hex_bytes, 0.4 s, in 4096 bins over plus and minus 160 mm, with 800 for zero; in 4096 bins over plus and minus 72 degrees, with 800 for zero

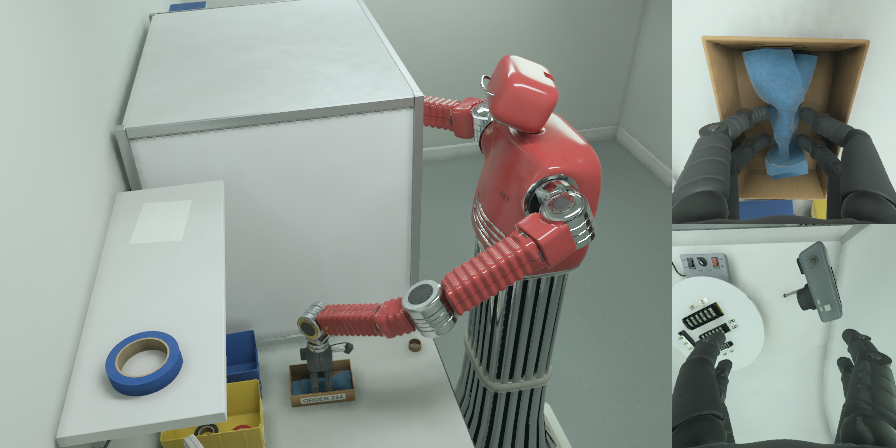R -62 1052 1568, 0 100 0, 15 0 -99, 126, tips 18 -74 147, 18 74 147, -18 74 147, -18 -74 147. L -111 1357 1169, 0 100 0, 9 0 -100, 33, tips 18 25 147, 18 -24 147, -18 -23 147, -18 23 147. Camera 1365, -3 58 82, 100 5 0

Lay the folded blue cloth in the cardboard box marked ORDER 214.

8008008008008008000008008008008008008008008008008008008008048007D8800800800B748008008008007E67FD8007DA7FB80082F803
